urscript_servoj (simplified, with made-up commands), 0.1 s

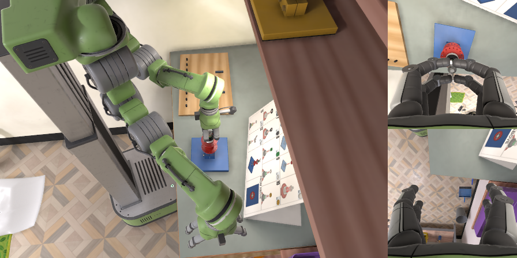R joints 75 -8 93 32 112 157 47, 192 -622 262, 0 0 -100, 98 -18 0, 126, tips 18 -74 147, 18 74 147, -18 74 147, -18 -74 147. L joints -63 25 37 49 57 -144 -165, 324 -280 183, 0 0 -100, -26 -97 0, 1, tips 18 7 130, 18 -10 131, -18 -7 131, -18 10 131. Torso joints 774. Base. Camera 110 -768 1062, 16 51 -85, 92 -38 -5
right: servoj([1.3143, -0.1414, 1.6177, 0.5509, 1.9511, 2.7442, 0.8237])
right: rq_move(0)
right: set_thumb([0.018, -0.074, 0.147])
right: set_index([0.018, 0.074, 0.147])
right: set_middle([-0.018, 0.074, 0.147])
right: set_ring([-0.018, -0.074, 0.147])
left: servoj([-1.0986, 0.4290, 0.6505, 0.8605, 0.9976, -2.5157, -2.8821])
left: rq_move(253)
left: set_thumb([0.018, 0.007, 0.130])
left: set_index([0.018, -0.010, 0.131])
left: set_middle([-0.018, -0.007, 0.131])
left: set_ring([-0.018, 0.010, 0.131])
set_torso([0.774])
set_base([0.000, 0.000, 0.0000])

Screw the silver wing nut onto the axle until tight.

right: servoj([1.3143, -0.1408, 1.6167, 0.5511, 1.9514, 2.7439, 0.8241])
left: servoj([-1.0990, 0.4294, 0.6513, 0.8594, 0.9999, -2.5180, -2.8863])
left: rq_move(247)
left: set_thumb([0.018, 0.010, 0.130])
left: set_middle([-0.018, -0.009, 0.130])
left: set_ring([-0.018, 0.012, 0.131])
set_base([0.000, 0.000, 0.0003])
